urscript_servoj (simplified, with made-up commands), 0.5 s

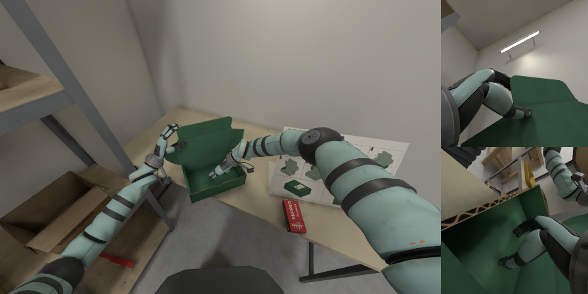R joints 90 24 -124 58 -6 41 38, 536 -19 14, 27 15 -95, -43 90 2, 58, tips 10 5 104, 15 75 105, 3 75 105. L joints 24 29 -21 92 2 31 32, 561 123 250, 68 -73 -8, -18 -7 -98, 54, tips 15 -6 104, 17 -74 105, 4 -73 105. Torso joints 264. Base. Head -3 39. Camera 129 -3 614, 71 -4 -70, -5 -100 1
right: servoj([1.5701, 0.4181, -2.1583, 1.0117, -0.1123, 0.7221, 0.6603])
right: rq_move(71)
right: set_thumb([0.010, 0.005, 0.104])
right: set_index([0.015, 0.075, 0.105])
right: set_middle([0.003, 0.075, 0.105])
left: servoj([0.4186, 0.5123, -0.3723, 1.6116, 0.0341, 0.5454, 0.5643])
left: rq_move(83)
left: set_thumb([0.015, -0.006, 0.104])
left: set_index([0.017, -0.074, 0.105])
left: set_middle([0.004, -0.073, 0.105])
set_torso([0.264])
set_base([0.000, 0.000, 0.0000])
set_head([-0.0489, 0.6794])

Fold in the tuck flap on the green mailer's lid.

right: servoj([1.5534, 0.4012, -2.1630, 0.9797, -0.1200, 0.7353, 0.6521])
right: set_thumb([0.012, 0.004, 0.105])
right: set_index([0.018, 0.075, 0.105])
left: servoj([0.4906, 0.4898, -0.3963, 1.4054, -0.2050, 0.9707, 0.2885])
left: rq_move(87)
left: set_thumb([0.010, -0.006, 0.104])
left: set_index([0.018, -0.072, 0.105])
left: set_middle([0.003, -0.072, 0.105])
set_base([0.000, 0.000, -0.0001])
